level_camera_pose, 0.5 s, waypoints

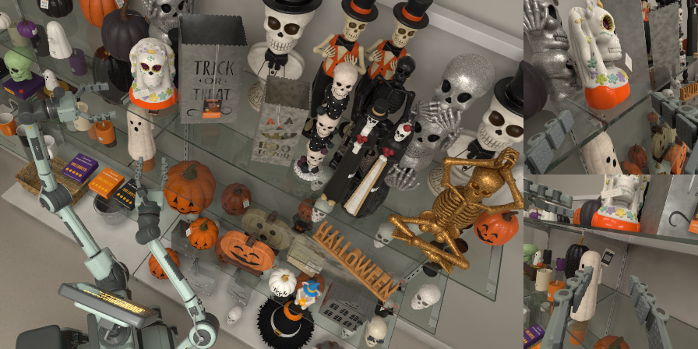R -179 1100 818, -9 -11 99, 100 1 9, 58. L -320 980 964, 92 0 39, 39 0 -92, 116. Camera 2412, 13 80 59, 99 -16 0
R455775454491489599600501509058 L420745491592500539539500408116

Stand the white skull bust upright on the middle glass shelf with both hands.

R453774459489486598599500511058 L420745495592500539539500408116
